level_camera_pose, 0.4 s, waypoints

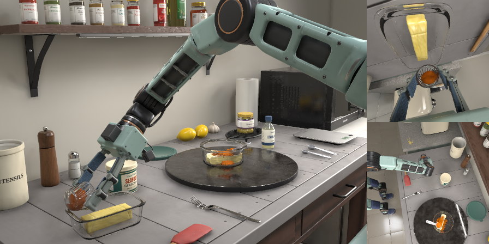R -224 332 794, -50 67 -55, 74 0 -67, 60. Camera 422, 0 21 98, 100 2 0
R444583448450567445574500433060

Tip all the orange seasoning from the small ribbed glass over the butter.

R449583452443552436575500433050
